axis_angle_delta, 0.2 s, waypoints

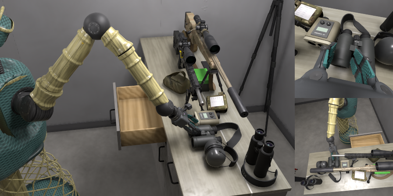R 544 -852 1052, 56 -44 -70, -72 -68 -14, 53. Camera -504 -1350 2076, 64 49 -59, 60 -80 -1

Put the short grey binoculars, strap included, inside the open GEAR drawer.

position: -0.1 -0.1 0.1; rotation: 0.84 -0.52 -0.13 0.1; gripper: 6.5
